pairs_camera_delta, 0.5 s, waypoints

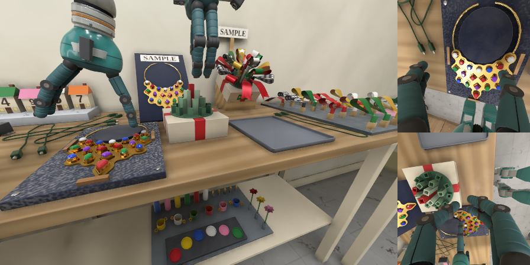R 2 -129 286, -1 92 39, 23 38 -90, 13, tips 0 -16 146, 12 14 147, -12 15 146. L -215 -35 287, -24 92 30, 92 12 37, 126, tips 0 76 146, 12 -74 147, -12 -74 147. Base. Head -16 23. Camera 1010, 0 -92 -38

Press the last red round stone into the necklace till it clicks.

R: position x=+0 y=-11 z=-4 rotation rx=+0.0 ry=-0.1 rz=-0.1 grip=+61 thumb thumb_x=+0 thumb_y=-33 thumb_z=+0 index index_x=+0 index_y=+34 index_z=+0 middle middle_x=+0 middle_y=+34 middle_z=+0 | L: position x=-2 y=+13 z=+9 thumb thumb_x=+0 thumb_y=+0 thumb_z=+0 | base forward=+0 left=+0 turn_left=+0.0
